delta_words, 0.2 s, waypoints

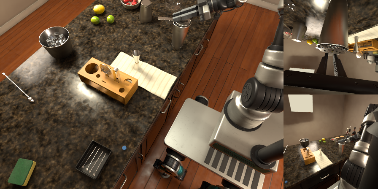R 172 643 835, -91 42 7, -7 0 -100, 20. Camera 1782, 0 86 50, 100 0 0

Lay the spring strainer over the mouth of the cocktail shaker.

R down 7 tipaway 0 close 20
